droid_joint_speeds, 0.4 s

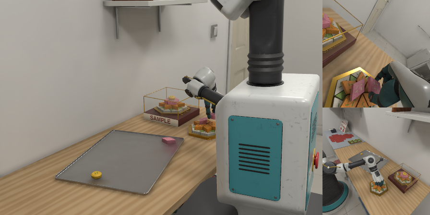R joints 31 56 61 13 -87 71, 382 -755 83, 0 -1 -100, -11 -99 1, 17, tips 15 24 124, 15 68 126, 7 45 66, -10 42 59, -22 40 54. Torso joints 315. Base. Camera -116 653 610, 45 -84 -32, -88 -47 -2

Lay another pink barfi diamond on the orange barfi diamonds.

[0.02, -0.03, -0.05, -0.04, 0.04, -0.01, 0.98, 0.000, 0.000, 0.000, 0.000, 0.000, 0.000, 0.000, 0.000, 0.000, 0.000, 0.000, 0.000, 0.000, 0.000, 0.000, 0.000, 0.000, 0.000, 0.000]
